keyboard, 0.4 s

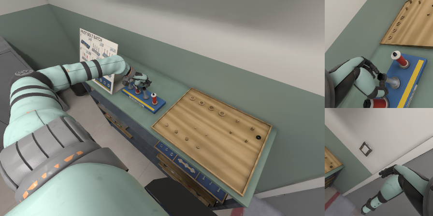R 507 75 -23, 0 100 0, 64 0 76, 81, tips 13 -10 103, 18 89 104, 3 90 105. L -129 490 543, -2 100 -1, -86 -2 -50, 12, tips 14 -22 91, 14 -57 92, 6 -36 62. Base. Head 40 47. Camera 583, -4 77 63, 100 6 0

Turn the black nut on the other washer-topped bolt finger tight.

R> d1 L> d1 f1 s2 q41
